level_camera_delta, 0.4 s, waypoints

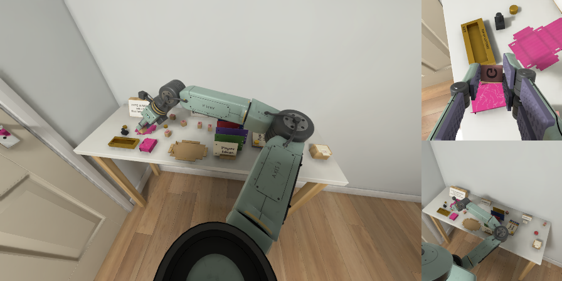R -293 385 477, -70 69 18, 39 15 91, 27. Base. Camera 503, 0 71 70, 100 0 0

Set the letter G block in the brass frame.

R426522501493469481474
